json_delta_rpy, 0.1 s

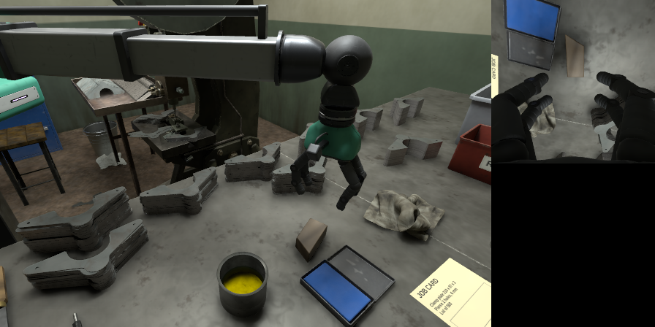R 990 -84 891, 0 0 -100, -88 47 0, 65, tips 18 -41 147, 18 40 146, -18 40 146, -18 -40 146. Camera 899 -538 1220, -12 85 -52, 99 14 -1

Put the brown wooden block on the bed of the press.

{"arm": {"position": {"x": 0.0, "y": 0.0, "z": -10.0}}}
